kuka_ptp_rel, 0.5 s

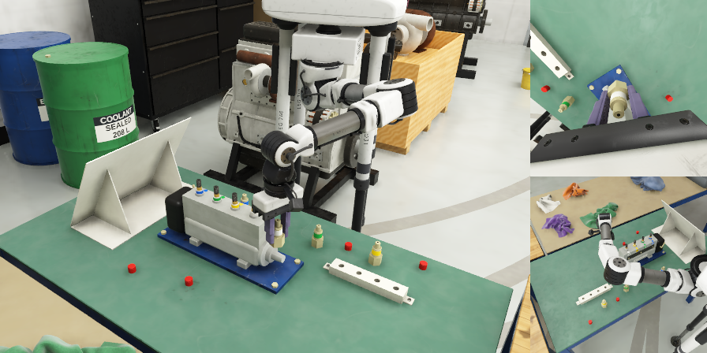R joints -49 105 98 94 75 82 -98, 781 21 175, 0 0 -100, 82 -57 0, 32. Torso joints 669. Base. Camera 1612 250 809, -83 -26 -48, -30 95 1

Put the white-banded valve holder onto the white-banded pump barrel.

PTP_REL {A1 0.11, A2 3.40, A3 -10.21, A4 11.11, A5 -3.79, A6 5.35, A7 -42.16}
GRIP(0.4)
SET_torso({t1 -1.3})
